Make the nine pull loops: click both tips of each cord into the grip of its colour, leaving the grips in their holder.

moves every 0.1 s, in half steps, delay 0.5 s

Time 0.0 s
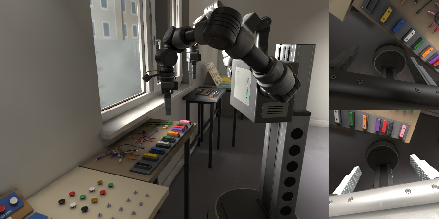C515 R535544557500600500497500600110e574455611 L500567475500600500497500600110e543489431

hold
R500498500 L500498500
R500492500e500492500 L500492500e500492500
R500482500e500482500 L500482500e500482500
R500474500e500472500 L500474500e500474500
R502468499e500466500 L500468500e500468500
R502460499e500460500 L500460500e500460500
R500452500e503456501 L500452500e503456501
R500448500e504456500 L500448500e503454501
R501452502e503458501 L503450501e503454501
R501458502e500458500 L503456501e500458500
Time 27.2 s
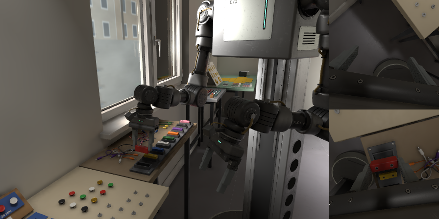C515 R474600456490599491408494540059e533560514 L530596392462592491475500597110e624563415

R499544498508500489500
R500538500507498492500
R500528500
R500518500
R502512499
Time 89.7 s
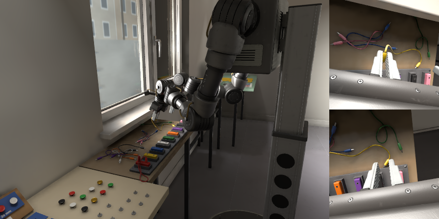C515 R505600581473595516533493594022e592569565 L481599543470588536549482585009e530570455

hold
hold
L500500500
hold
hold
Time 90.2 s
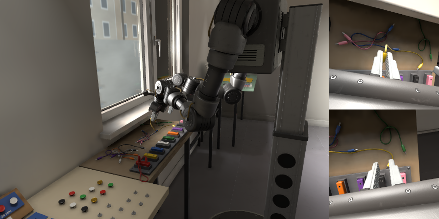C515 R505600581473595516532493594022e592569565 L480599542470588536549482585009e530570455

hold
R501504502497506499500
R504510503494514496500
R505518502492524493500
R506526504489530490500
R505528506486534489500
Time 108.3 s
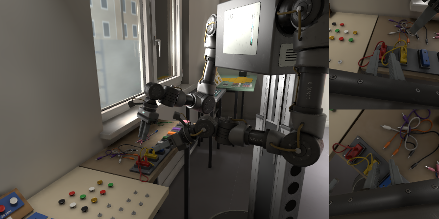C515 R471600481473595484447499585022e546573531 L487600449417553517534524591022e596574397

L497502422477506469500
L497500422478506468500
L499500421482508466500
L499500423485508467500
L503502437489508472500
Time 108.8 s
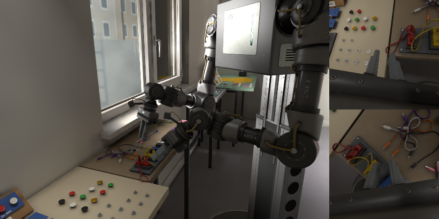C515 R471600481473595484447499585022e546573531 L487600430431573500542540581022e587571389

L500502453493506479500
L501500473497504488500
hold
hold
hold
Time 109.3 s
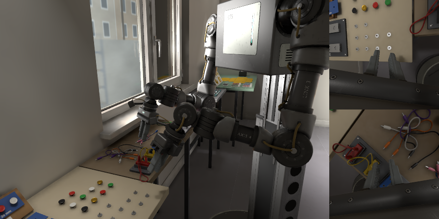C515 R471600481473595484447499585022e546573531 L486600409455589490559538571022e583572397

hold
B500500495
B500500485
B500500473
L500500504 B500500463
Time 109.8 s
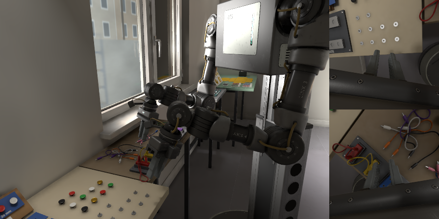C515 R471600481473595484447499585022e546573531 L487600404461592490564535569022e582572399

B500500454
R501500502 L499500503 B500500445
R501500502 B500500438
B500500432
R501500502 B500500427
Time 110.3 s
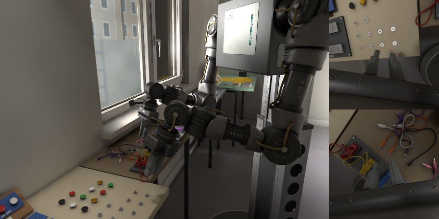C515 R471600488472595486452499588022e549573534 L482600411460591492567535565022e576572400

B500500423
L499500503 B500500422
B500500421
B500500422
B500500426
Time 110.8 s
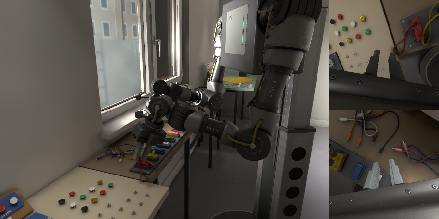C515 R477600517470595493473499596022e565573545 L470601440460591501580535548022e557572409

B500500431
B500500437
L501500497 B500500443
B500500451
L499500498 B500500460
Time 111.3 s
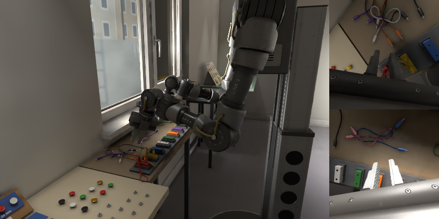C515 R493600552469595502503499600022e586573552 L464601480462591513591535522022e538572424

R499500498 B500500470
L499500498 B500500481
B500500491
R497498499 L500498496
hold
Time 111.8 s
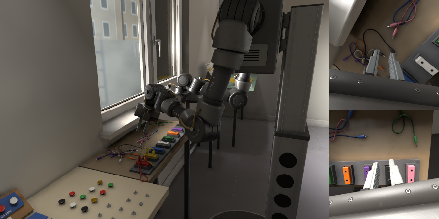C515 R512600574470595509525499597022e601573554 L468601510465591521594535501022e528572438

R499500498 L500500500
hold
hold
hold
L498510501496500495500
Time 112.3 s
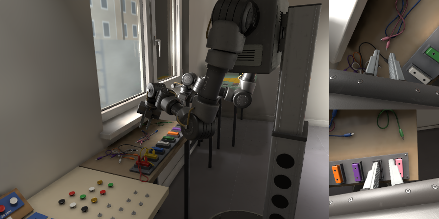C515 R517600578471595510530499595022e603573554 L469600516466591523594535497022e527572440

L496520500490500489500
L492534502483500482500
L490546502477500473500
L489550505473500471500
L489550505473500471500
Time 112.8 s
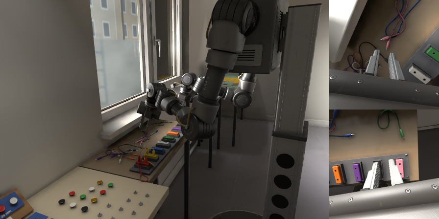C515 R517600578471595510530499596022e603573554 L469601516468592522594534496022e527572441

L490546502476500476500
L494544501478500482500
L497538499482500489500
L499530503488500497500
L501520506494500501500
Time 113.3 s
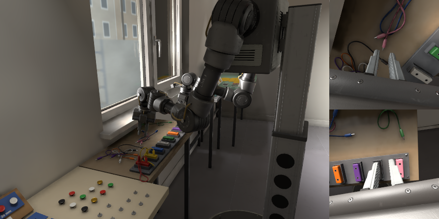C515 R517600578471595510530499596022e603573554 L466613517490599502599510492022e522568457

L501514511496500500500
L501508513
L502504514
L502502508
L500502504
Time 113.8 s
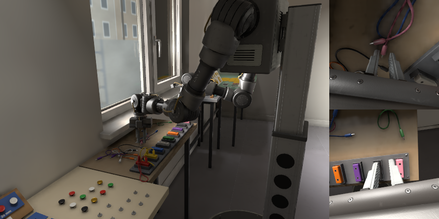C515 R517600578471595510530499596022e603573554 L466623518499599487600500491022e516563465

hold
hold
L499502503500500500479
hold
hold
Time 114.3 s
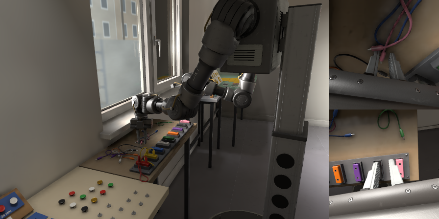C515 R517600578471595510530499596022e603573554 L466624520499599486600500491021e515561468

hold
L502500499
L502488499506500499500
L503474501512500501500
L504454505518496505500
L510442511522492510500
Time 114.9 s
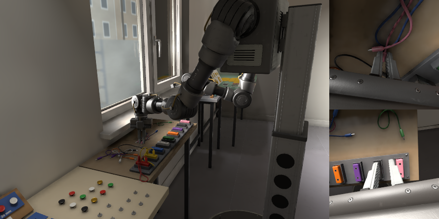C515 R517600578471595510530499596022e603573554 L466624521499599486600500491008e514561468

L516436519525486517500
L520436524525482519500
L522436527526482519500
L522436527530482517500
L523436527532482516500
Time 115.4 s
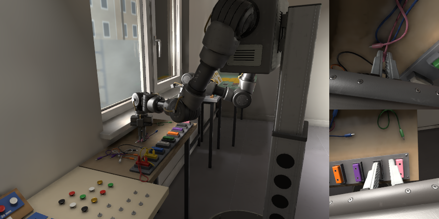C515 R517600578471595510530499596022e603573554 L466617522497600496600503493008e520565464

L523434527533482513500
L524436528536484510500
L524436528536486507500
L523436527536488507500
L523438527534488506500
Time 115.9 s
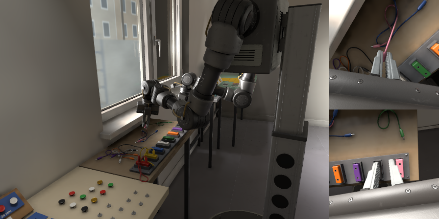C515 R517600578471595510530499596022e603573554 L472599528479596519597519512008e526569456

L523438527531490505500
L523440527529494504500
L524444528527496505500
L527444529523498507500
L526444528521500508500
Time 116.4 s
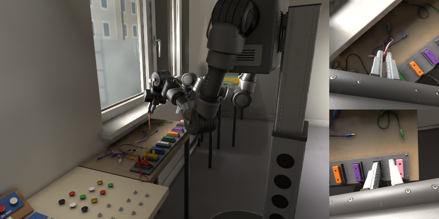C515 R517600578471595510530499596022e603573554 L478582535467583545593520532008e532572451

L527442529522500505500
L528442531521502503500
L530444530521502503500
L532444531525504502500
L528444527522504501500
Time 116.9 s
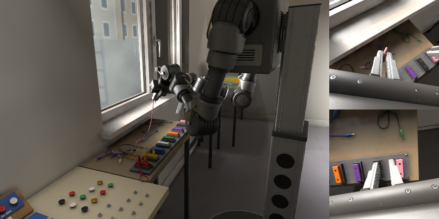C515 R517600578471595510530499596022e603573554 L485566542460568561590516541008e527571448

L536442530523506498500e536508530
L527442529522506501500e562514533
L531448528523506498500e587518535
L524452524522506499500e561510527
L516468515515504500500e534504515
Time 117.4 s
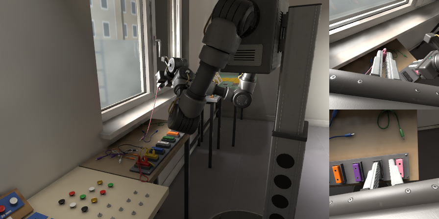C515 R516600578471595510530499596022e603573554 L492551550460553575590510542008e518568449

L508484507
hold
hold
hold
hold
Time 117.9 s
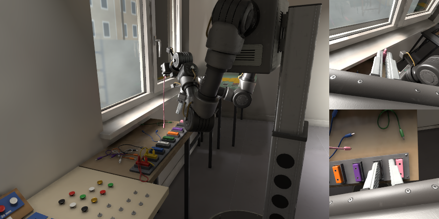C515 R517600578471595510530499596022e603573554 L499537557464538585592501538008e532571456

hold
hold
L500498500
hold
hold
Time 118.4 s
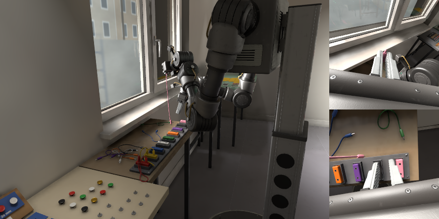C515 R517600578471595510530499596022e603573554 L500536558465536586593500538008e532571456

hold
hold
hold
hold
hold
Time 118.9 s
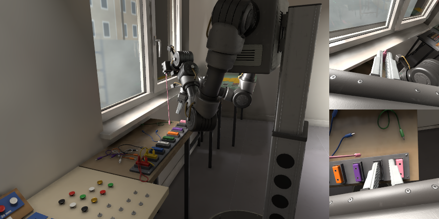C515 R517600578471595510530499596022e603573554 L500536558465536586593500538008e532570457

hold
hold
hold
hold
hold
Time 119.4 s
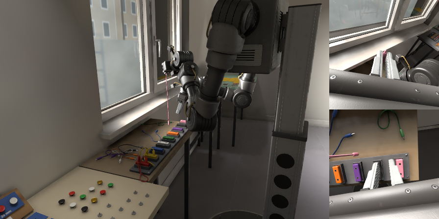C515 R517600578471595510530499596022e603573554 L500536558465536586593500538008e532570457

hold
hold
hold
hold
hold
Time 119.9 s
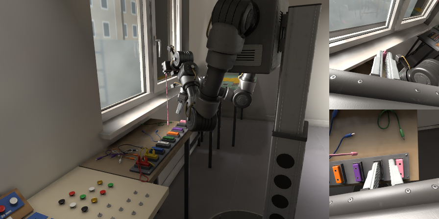C515 R517600578471595510530499596022e603573554 L500536558465536586593500538008e532570457

hold
hold
hold
hold
L498506501
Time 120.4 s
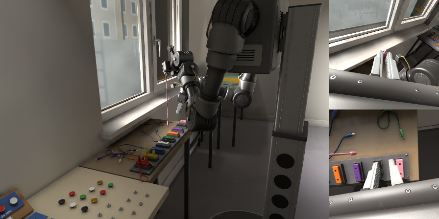C515 R517600578471595510530499596022e603573554 L500536558465536586593500538008e532570457

L497512504499500498500
R499500498502494499500 L495522504496500497500
R497500495504486498500 L494528507494500496500
R497500493507476497500 L494532505492500497500
R494500492510468498500 L493532503492500497500
R493500490510462498500 L489530494492498497500
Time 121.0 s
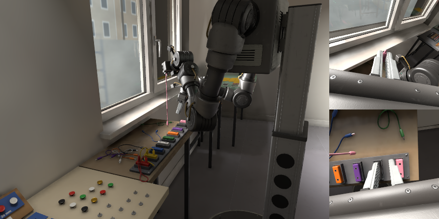C515 R517600578471595510530499596022e603573554 L500537558465536586593500538008e532571456

R494502487510462498500 L486528484489496496500
R495502489512464497500 L484530475489494494500
R493500490512464497500 L481532469487494495500
R493500490511462495500 L478532466486492493500
R493500490509462496500 L478534466485492492500
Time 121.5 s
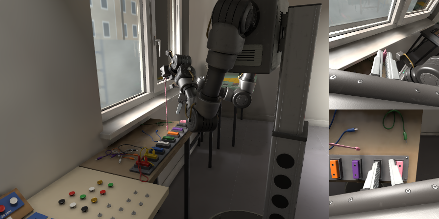C515 R516600576470595510510493599022e603573552 L498544559465542584592500538008e533571456

R495500489510464498500 L474540464485492492500
R495502489512464497500 L475546461483490492500
R495500489512464497500 L475550456483490492500
R492500488510462498500 L470556454482490491500
R492500488510462498500 L476558458483490488500
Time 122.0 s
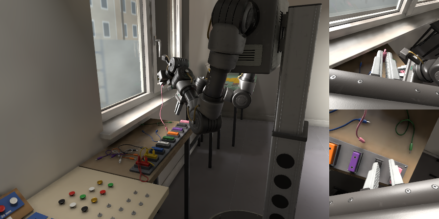C515 R514601573471595509475483595022e601573550 L493553552463553576590500544008e540572456

R496502491510464498500 L480550461483490492500
R494500492510470498500 L487536473489494494500
R494500492508478498500 L491520485494498496500
R497500495504488498500 L497508495
R502500499500496500500
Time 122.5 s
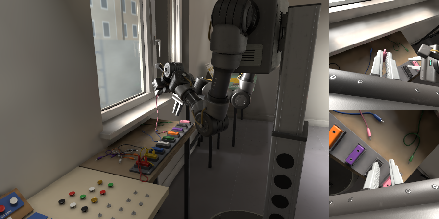C515 R512601570470595508444476579022e600573548 L486566541462567564586499551008e543573453

hold
R500500500
hold
hold
hold
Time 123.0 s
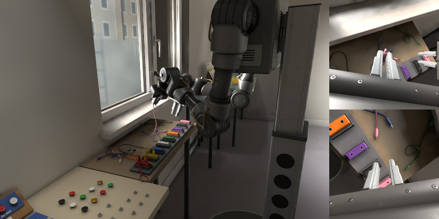C515 R511601569470595508428472564022e599573547 L483573536463573557584500554008e543573451

hold
B500500507
B500500522
R499500498 L499500498 B500500538
L498500496500498500500 B500500544
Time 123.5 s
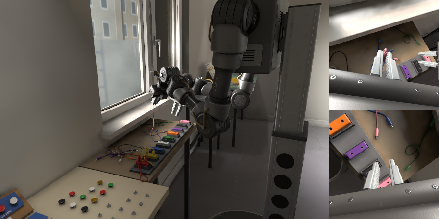C515 R511601569470595508428472564022e599573547 L483573536463573557584500554008e543573451

B500500537
L499500498500500500500 B500500520
hold
L503500505
hold
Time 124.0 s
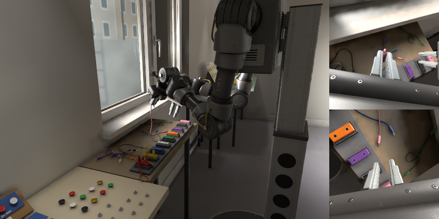C515 R504601561469595505424472558022e593573546 L479573527459573554579500561008e545573445

L499500498
hold
hold
hold
hold
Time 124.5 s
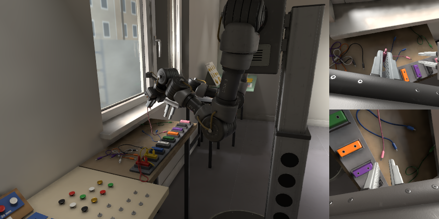C515 R500601556469595504421472554022e590573546 L477573521455573552576500565008e546573443

hold
hold
hold
hold
hold
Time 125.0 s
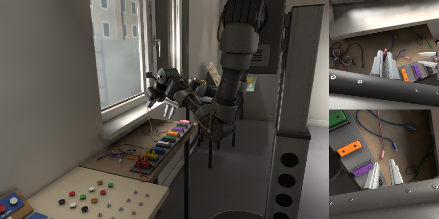C515 R500601556469595504421472554022e590573546 L477573520456573552576500565008e546573443

hold
R497506499498506496500
R496514500498512492500
R493526503498520486500
R491532504498528481500
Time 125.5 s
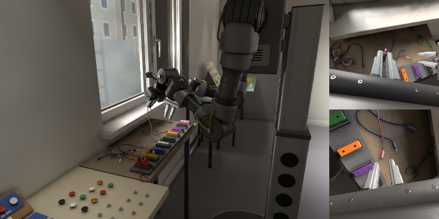C515 R500601556469595504421472554022e590573546 L477573520456573552576500565008e546573443

R488536503496532478500
R488536503494532478500
R489536501494532478500
R489536501497530479500
R489536501497528479500
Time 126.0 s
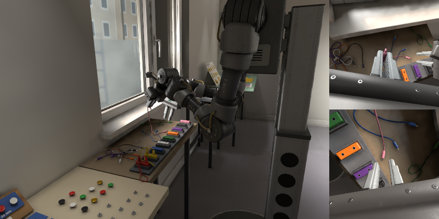C515 R499605556477597505425479563022e585572550 L477573520455573552576500565008e546573443

R492534502498524481500
R496532500500516485500
R497532499503508488500
R500526500505504491500
R501518502504500494500
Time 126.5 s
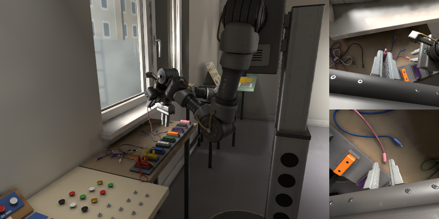C515 R496615557499600505444495583022e573567551 L477573520455573552576500565008e546573443

R500508500
R500502500500500500500
hold
R500500500500500500478
hold
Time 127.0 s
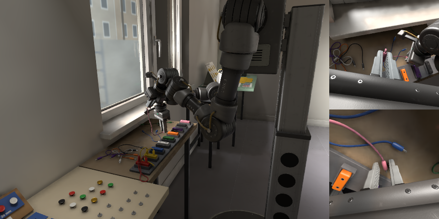C515 R495623557512599506454500589022e566563552 L477573520456573552576500565008e546573443

hold
hold
hold
hold
R502494499499500503500
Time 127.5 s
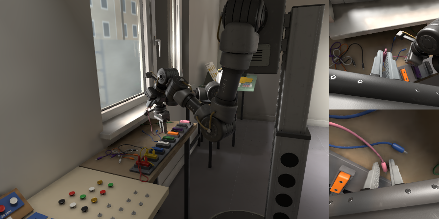C515 R495624557512599507453500588013e566563552 L477573520456573552576500565008e546573443

R502482499496500506500
R502464499495502513500
R502446499495506522500
R505438497496510529500
R507436497496514530500
R507438497499518531500
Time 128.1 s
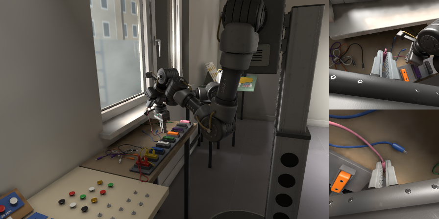C515 R495622557510599505453500588008e567564552 L477573520456573552576500565008e546573443

R508438498499518531500
R507440497497516532500
R508442494496516533500
R509452491496518533500
R512468488496518533500
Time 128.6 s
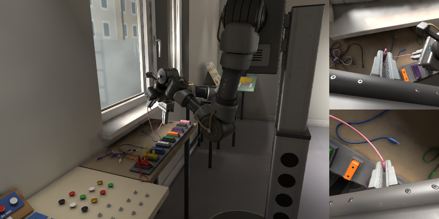C515 R496606556485599503464492593008e580570550 L477573520456573552576500565008e546573443

R512482488494518534500
R513486485492516535500
R513486485492516535500 L504506494501500502500
R512486483491514533500 L509518482504500503500
R511488486490512531500 L520536467507498506500
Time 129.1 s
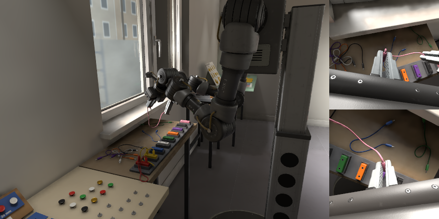C515 R499593555457590504482487598008e594574551 L477573520456573552576500565008e546573443

R512488483489512529500e562500478 L528552452511496508500
R511488486492510526500 L528556443511496510500
R507492490495506518500 L528552452511498508500
R505496496495504509500 L521534468
L509516487
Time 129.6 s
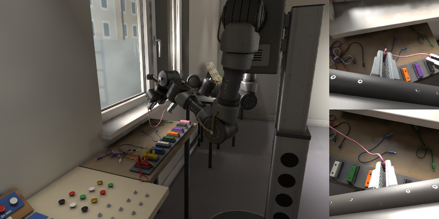C515 R502590551433574505499493600008e612575549 L479577517454571553575500566008e548575435

hold
hold
hold
hold
hold
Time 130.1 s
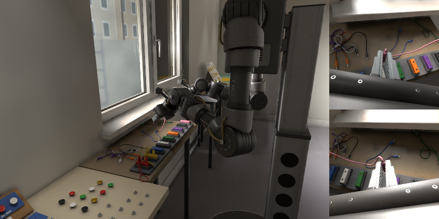C515 R504587549424564506506498600008e620575547 L485588507449564557574500567008e552574412

hold
Le490500493
Le466494478
L501500502e440488466
Le430482464
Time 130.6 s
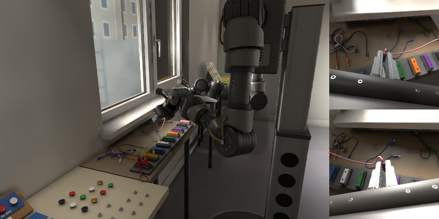C515 R504588549424564506506498600008e620575547 L485588507449565556574500567008e552574412

Le429480467
L500500500e439482473
Le467490487
hold
hold
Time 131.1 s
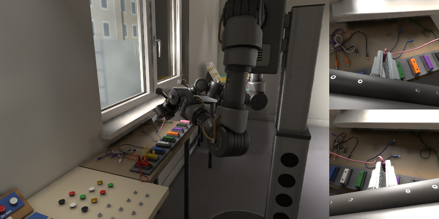C515 R504588549424564506506498600008e620575547 L485588507449565556574500567008e542572407

hold
hold
B500500496
B500500486
B500500474
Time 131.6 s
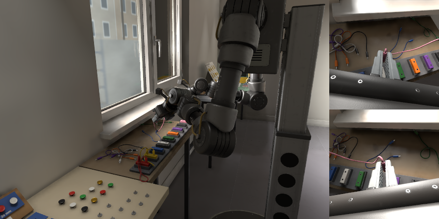C515 R504588549424564506506498600008e620575547 L485588507449565557574500567008e534569403

R501500502 L501500502 B500500463
R502500504 B500500454
L501500502 B500500445
B500500437
B500500432
L501500502 B500500428
